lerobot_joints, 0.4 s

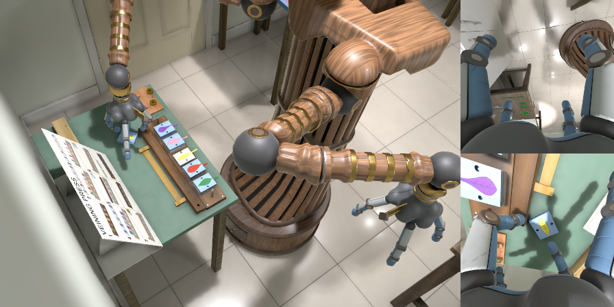R joints 46 101 -115 110 92 -63 85, 631 -226 59, 0 0 -100, 92 -40 0, 75, tips 0 -47 179, 146 0 157, 0 47 179, -146 0 157. L joints 14 107 72 132 -114 -91 -17, 149 626 345, 0 0 -100, 68 -74 0, 195, tips 0 110 179, 110 0 179, 0 -110 179, -110 0 179. Torso joints 284. Camera 831 803 1383, -31 -47 -83, -88 48 6
{"right_j1.pos": 45.9, "right_j2.pos": 100.7, "right_j3.pos": -114.7, "right_j4.pos": 110.4, "right_j5.pos": 92.0, "right_j6.pos": -63.3, "right_j7.pos": 85.1, "right_grip.pos": 38, "right_thumb_x.pos": 0.0, "right_thumb_y.pos": -47.5, "right_thumb_z.pos": 178.7, "right_index_x.pos": 145.7, "right_index_y.pos": 0.0, "right_index_z.pos": 157.3, "right_middle_x.pos": 0.0, "right_middle_y.pos": 47.2, "right_middle_z.pos": 178.8, "right_ring_x.pos": -145.5, "right_ring_y.pos": 0.0, "right_ring_z.pos": 157.3, "left_j1.pos": 14.5, "left_j2.pos": 107.3, "left_j3.pos": 72.5, "left_j4.pos": 132.4, "left_j5.pos": -114.3, "left_j6.pos": -90.8, "left_j7.pos": -17.1, "left_grip.pos": 100, "left_thumb_x.pos": 0.0, "left_thumb_y.pos": 109.8, "left_thumb_z.pos": 178.8, "left_index_x.pos": 109.8, "left_index_y.pos": 0.0, "left_index_z.pos": 178.8, "left_middle_x.pos": 0.0, "left_middle_y.pos": -109.8, "left_middle_z.pos": 178.8, "left_ring_x.pos": -109.8, "left_ring_y.pos": 0.0, "left_ring_z.pos": 178.8, "t1.pos": 284.4}

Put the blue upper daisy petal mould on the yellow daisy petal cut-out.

{"right_j1.pos": 44.0, "right_j2.pos": 99.4, "right_j3.pos": -115.2, "right_j4.pos": 106.8, "right_j5.pos": 92.0, "right_j6.pos": -63.3, "right_j7.pos": 96.9, "right_grip.pos": 38, "right_thumb_x.pos": 0.0, "right_thumb_y.pos": -47.6, "right_thumb_z.pos": 178.7, "right_index_x.pos": 145.7, "right_index_y.pos": 0.0, "right_index_z.pos": 157.9, "right_middle_x.pos": 0.0, "right_middle_y.pos": 47.3, "right_middle_z.pos": 178.7, "right_ring_x.pos": -145.6, "right_ring_y.pos": 0.0, "right_ring_z.pos": 157.2, "left_j1.pos": 14.6, "left_j2.pos": 107.2, "left_j3.pos": 72.6, "left_j4.pos": 132.5, "left_j5.pos": -114.1, "left_j6.pos": -90.8, "left_j7.pos": -17.2, "left_grip.pos": 100, "left_thumb_x.pos": 0.0, "left_thumb_y.pos": 109.8, "left_thumb_z.pos": 178.8, "left_index_x.pos": 109.9, "left_index_y.pos": 0.0, "left_index_z.pos": 178.8, "left_middle_x.pos": 0.0, "left_middle_y.pos": -109.9, "left_middle_z.pos": 178.8, "left_ring_x.pos": -109.9, "left_ring_y.pos": 0.0, "left_ring_z.pos": 178.8, "t1.pos": 285.3}
